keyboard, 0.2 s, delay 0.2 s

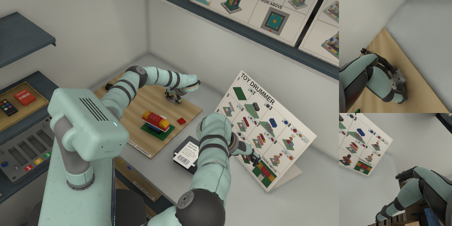R 216 815 564, 0 100 0, 100 0 10, 81, tips 13 -10 103, 18 89 104, 3 90 105. L 28 1134 1154, 0 100 0, 81 0 -58, 17, tips 14 -17 90, 14 -57 91, 5 -37 60. Base. Camera 1140, 1 73 69, 100 -1 0

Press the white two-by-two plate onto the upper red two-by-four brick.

L> a1 r12 s4 q2 x15 middle 0 0 -2
